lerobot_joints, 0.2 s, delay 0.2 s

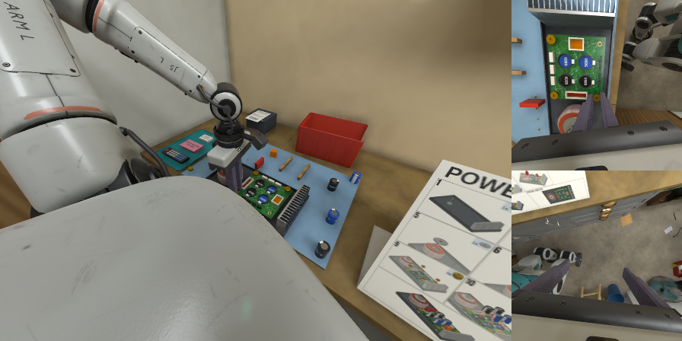R joints 30 116 -7 120 123 -99 24, 275 -416 216, 0 0 -100, 0 -100 0, 128. L joints 10 136 -31 138 -64 49 144, 251 396 55, 0 0 -100, -84 -54 0, 17. Torso joints 365. Base. Head 58 42. Camera 115 70 441, 40 63 -67, 84 -54 0
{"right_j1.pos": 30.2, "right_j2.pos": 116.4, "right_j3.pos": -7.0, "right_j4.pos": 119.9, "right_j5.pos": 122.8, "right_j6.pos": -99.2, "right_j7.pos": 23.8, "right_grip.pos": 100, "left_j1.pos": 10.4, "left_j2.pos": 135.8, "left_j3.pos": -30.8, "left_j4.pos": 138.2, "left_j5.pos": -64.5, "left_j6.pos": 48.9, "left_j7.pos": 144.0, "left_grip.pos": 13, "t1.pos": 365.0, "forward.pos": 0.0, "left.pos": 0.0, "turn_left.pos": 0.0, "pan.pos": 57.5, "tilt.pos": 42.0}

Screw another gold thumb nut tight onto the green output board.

{"right_j1.pos": 30.3, "right_j2.pos": 116.4, "right_j3.pos": -7.1, "right_j4.pos": 119.9, "right_j5.pos": 122.8, "right_j6.pos": -99.2, "right_j7.pos": 23.8, "right_grip.pos": 100, "left_j1.pos": 16.9, "left_j2.pos": 128.4, "left_j3.pos": -31.9, "left_j4.pos": 138.1, "left_j5.pos": -70.1, "left_j6.pos": 57.1, "left_j7.pos": 99.4, "left_grip.pos": 0, "t1.pos": 365.1, "forward.pos": 0.0, "left.pos": 0.0, "turn_left.pos": 0.0, "pan.pos": 57.4, "tilt.pos": 42.0}
